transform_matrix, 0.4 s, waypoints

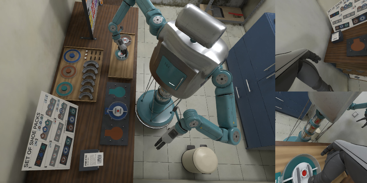R 137 -442 77, 0 0 -100, 9 100 0, 50, tips 15 2 124, 15 92 126, 6 43 74. L 445 251 270, 0 0 -100, -100 0 0, 96, tips 15 12 123, 21 -106 124, 4 -106 125. Base. Camera 711 196 1176, -35 -25 -90, -72 68 9
right matrix: -0.996 0.094 0.001 0.137 0.094 0.996 0.003 -0.442 -0.001 0.003 -1.000 0.077; gripper: 0.050; thumb: 0.015 0.002 0.124; index: 0.015 0.092 0.126; middle: 0.006 0.043 0.074
left matrix: 0.000 -1.000 0.000 0.445 -1.000 0.000 -0.001 0.251 0.001 0.000 -1.000 0.270; gripper: 0.096; thumb: 0.015 0.012 0.123; index: 0.021 -0.106 0.124; middle: 0.004 -0.106 0.125
base: 0.000 0.000 0.000

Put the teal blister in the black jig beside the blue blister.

right matrix: -0.994 0.105 -0.002 0.125 0.105 0.994 0.001 -0.468 0.002 0.001 -1.000 0.073; gripper: 0.051; middle: 0.006 0.043 0.075
left matrix: 0.000 -1.000 0.000 0.445 -1.000 0.000 0.000 0.251 0.000 0.000 -1.000 0.270
